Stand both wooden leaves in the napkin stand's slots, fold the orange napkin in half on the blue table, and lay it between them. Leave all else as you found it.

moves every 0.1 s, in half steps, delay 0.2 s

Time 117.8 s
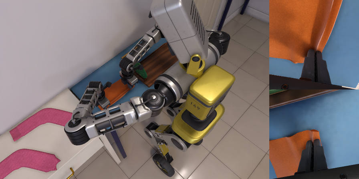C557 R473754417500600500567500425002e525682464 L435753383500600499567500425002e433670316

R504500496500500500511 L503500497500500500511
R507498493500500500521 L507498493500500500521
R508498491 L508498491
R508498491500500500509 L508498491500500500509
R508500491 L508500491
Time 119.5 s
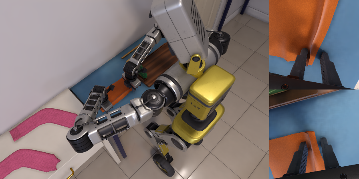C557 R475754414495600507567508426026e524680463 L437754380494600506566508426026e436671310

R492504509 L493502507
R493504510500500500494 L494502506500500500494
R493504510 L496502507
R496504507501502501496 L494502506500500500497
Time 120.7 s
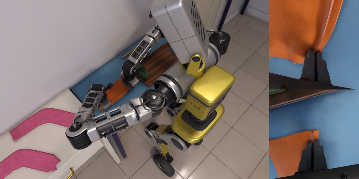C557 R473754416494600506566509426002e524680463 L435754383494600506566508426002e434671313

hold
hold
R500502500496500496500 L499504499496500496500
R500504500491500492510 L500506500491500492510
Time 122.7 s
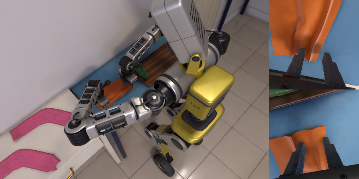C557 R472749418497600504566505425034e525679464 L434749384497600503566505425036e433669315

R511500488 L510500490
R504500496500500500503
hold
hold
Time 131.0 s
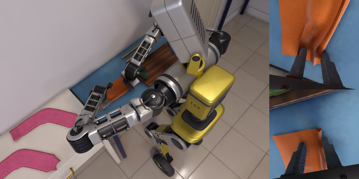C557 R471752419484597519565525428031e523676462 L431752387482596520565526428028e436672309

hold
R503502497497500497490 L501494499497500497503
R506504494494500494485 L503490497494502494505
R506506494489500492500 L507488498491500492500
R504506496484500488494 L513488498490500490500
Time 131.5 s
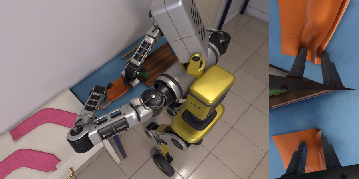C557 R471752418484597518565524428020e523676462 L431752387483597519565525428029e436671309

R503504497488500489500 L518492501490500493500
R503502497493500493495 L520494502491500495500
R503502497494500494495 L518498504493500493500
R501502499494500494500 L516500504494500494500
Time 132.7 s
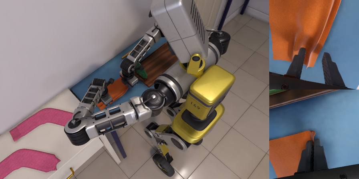C557 R472753417496600504567506426003e524680463 L437749387494600507566509426033e433670316

R500494500497500497500 L529502481514500511500
R499494501494500497500 L522508485514500511500
R497494503 L514516491510500510500
R497492503497500497500 L504520499507500507497
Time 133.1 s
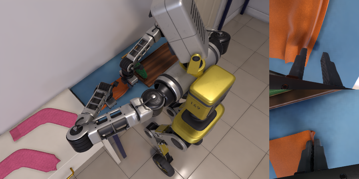C557 R472752417499600502567503426003e524680463 L442749384487598515565520427028e435671310

R497492500 L496516507506500506500
R499496501 L489508512504500504500
R499498501 L486502514503500503500
R499498501 L485500516503500503495
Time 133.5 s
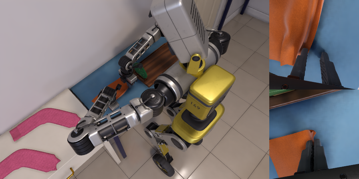C557 R472751418500600500567500426003e525680464 L442752385482596520564527428025e437673308

R499496501 L486500517503500503500
L486500514503500503500
L492500509
hold
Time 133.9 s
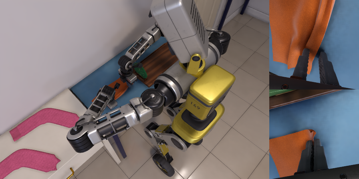C557 R471750418500600500567500426003e525679464 L439753388480595522564530429020e435673310

hold
hold
L497500503506500503496
L494498506509500505500
L494498506
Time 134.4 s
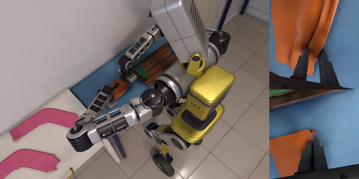C557 R471750418500600500567500426003e525679464 L438753389479595522564530429020e435673311

L493498507501500501510
L492498509
L493500507497502497500
L497502503493502493495
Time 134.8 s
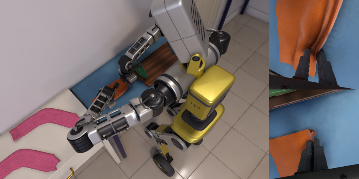C557 R472750418500600500567500426003e525679464 L437752390477594526563535430019e435673310

L501504499489500492490
L504506496487500490490
L503506497487500488492
L503504497488500489500
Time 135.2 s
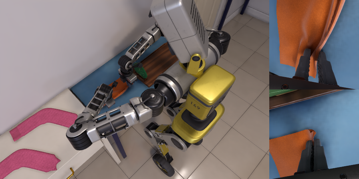C557 R472750418500600500567500426003e525679464 L436753391481596522564529428016e434673313

L503502497491500492495
L501500499489500492500
L500500500487500490500
R500500500 L500500500490500490500
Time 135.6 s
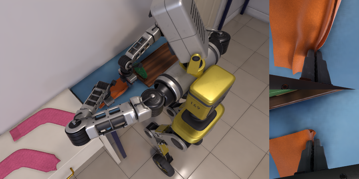C557 R472750418500600500567500426003e525679464 L437753390488598514565518426002e433672316

L500500500493500493500
L500500500
L500500500499500499500
hold
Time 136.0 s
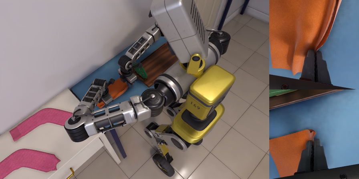C557 R472750418500600500567500426003e525679464 L437753390495600506566508425002e431671320

hold
R497490503e500502500 L497488503e499490504
R492476509500502500500e501484504 L493474507499500499500
R486456517e497466503 L488450516497502497500
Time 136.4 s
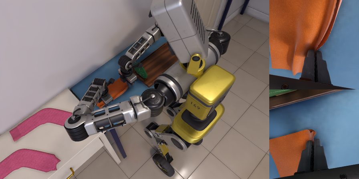C557 R472750418500600500567500426003e525679464 L437753390496600506566507425002e431671320

R479438524500502500500 L481430523496504496500
R474424533500504500500 L475414532493502496500e495464526
R471420542 L472410537493502496500e494460535
R470420551 L473412549496500496500e494462544
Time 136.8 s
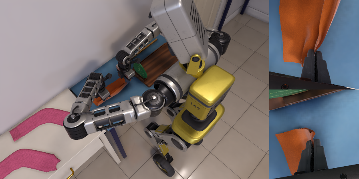C557 R469741421500600500566500425003e525674465 L434743393497600504565505424002e431668322

R470424563500498500500 L476420557497498497500
R480434575500496500500 L484432568499496499500
R495444584500496500500 L500442578500496500500
R524462584500496500500 L527462582500496500500
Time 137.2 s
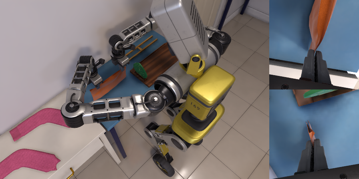C557 R462724432500600500565500424003e526666466 L429724403500600500565500424002e430660331

R552478581 L552480581
R571492576 L571492576e510484582
R576498574 L578498572e516482579
R578500572 L579500571
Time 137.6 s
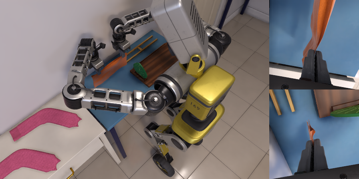C557 R467715450500600500567500426003e535662474 L433715420500600500567500426002e430655348

R579500571 L579500571
R579500571 L579500571
R579500571 L578500572e537494583
R579500571 L578500572e544492581
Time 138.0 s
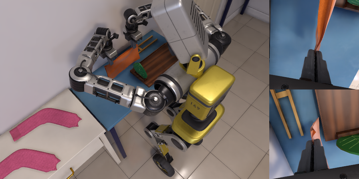C557 R483715466499600500567500426003e553662486 L451715436500600500567500426002e434653366

R579500571 L578500572
R578500572 L579500571
R578502572 L579500571
R579504568 L578504569501500501500e566508572
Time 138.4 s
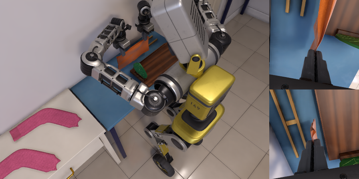C557 R501715481499600500567500426003e572663492 L467715451500600500567500426002e443652384

R575510558 L573510559e563506558
R560528527 L560526527
R547544495 L547544495
R540546470 L540548470
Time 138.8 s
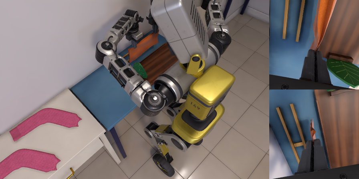C557 R517716496499600500567500426003e590665493 L484716466500600500567500426002e457654400

R542540457 L542542457
R543538453 L543538453e490502493
R543540453 L543538453e494500494
R542542454e535508489 L540542453
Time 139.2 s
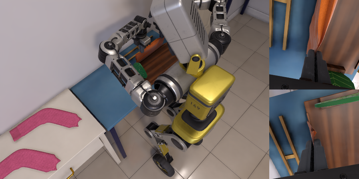C557 R527725491500600500567500426003e599669492 L494725461500600500567501426002e457657401

R542544454 L539544454
R540544455 L540546455
R539548457 L542548457
R537548458 L537548458
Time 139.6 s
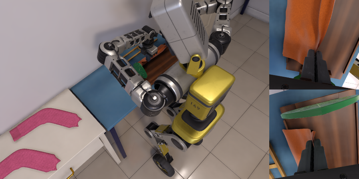C557 R536734481500600500567500426003e607671490 L503734451499600500567501426002e457658400

R536546460 L535546461
R528536468 L529536470
R518524481 L518524481
R508512491 L508512491
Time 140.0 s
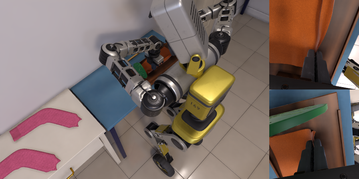C557 R544745472500600500567500426003e614675487 L511745442500600500567500426002e458662402

L503504497
hold
hold
R500500500500500500523 L500500500500500500524
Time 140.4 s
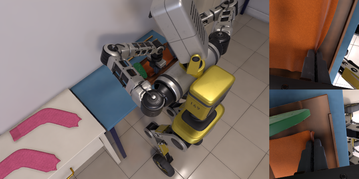C557 R547748469500600500567500426003e615676486 L514748440500600500567500426002e459664403

R501498499 L500498500
R503488497 L501488499
R504474496500500500505 L504474496500500500504e500478497
R507450493 L507450493e498464493
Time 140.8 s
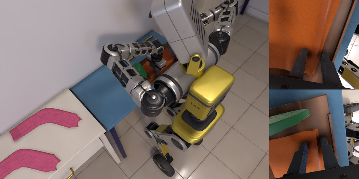C557 R547748469500600500567500426026e615676486 L514748439500600500567500426026e459664403

R508428491500500500518 L508426491500500500519e496456487
R503410494 L504408496e494452483
R497400503499500499523 L499400501500500500522e494450480
R492396509 L493398507e495450479
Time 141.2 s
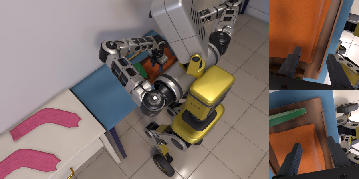C557 R548735468499600500567500426049e618673485 L515735438500600501567501426049e458657401

R489398512499500499520 L489400512499500499521e498452479
R486406514 L486408514e498462482
R485418516500500500507 L485420516500500500507e500472486
R488442513 L488442513e503480491
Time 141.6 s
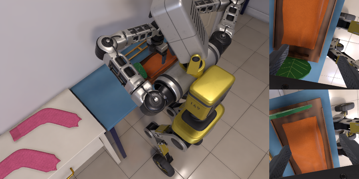C557 R547713470500600500567500426092e617667485 L514713440500600500567500426093e457646397

R492466509 L492464509e504486496
R496484504 L497484506
L499496501
hold
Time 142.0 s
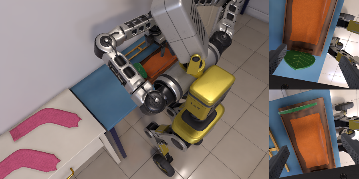C557 R545702472500600500567500426100e614662486 L511702442500600501567500426100e457642394

hold
hold
hold
hold
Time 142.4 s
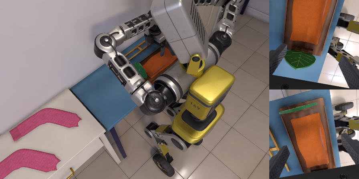C557 R544702472500600500567500426100e614662487 L511702442500600501567500426100e457641394

hold
hold
hold
hold
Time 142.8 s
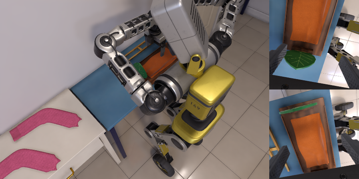C557 R544702472500600500567500426100e614662487 L511702442500600500567500426100e457641394

done
